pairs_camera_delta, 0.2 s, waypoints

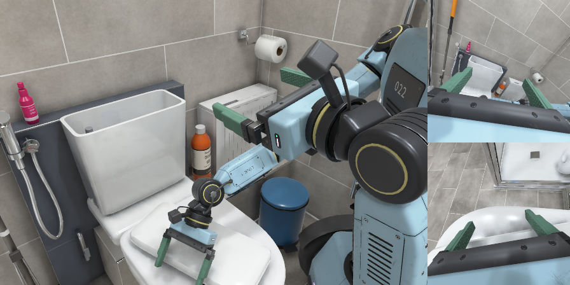R -86 317 761, -34 93 -11, -85 -26 45, 110. L 59 -68 432, -52 -38 76, 82 -47 33, 110. Camera 710, 0 -86 -52

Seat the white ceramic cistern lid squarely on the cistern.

R: position x=+7 y=-4 z=+11 rotation rx=+0.1 ry=+0.0 rz=+0.1 | L: position x=+0 y=+0 z=+0
